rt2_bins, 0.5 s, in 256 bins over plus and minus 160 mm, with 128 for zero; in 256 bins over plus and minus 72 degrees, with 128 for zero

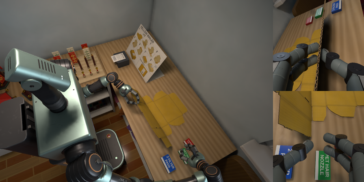R 559 -325 161, 7 63 -77, 98 8 15, 16, tips 0 -17 145, 12 16 147, -12 16 147. L 418 62 170, 41 -80 -43, -84 -15 -52, 0, tips 0 9 145, 12 -6 145, -12 -7 146. Base. Camera 206 -325 1082, 23 44 -86, 91 -40 4

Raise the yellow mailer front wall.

0 128 128 128 128 128 128 223 128 128 128 128 128 128 128 128 128 73 124 59 153 86 104 254 128 128 128 128 127 129 128 128 128 128 128 128
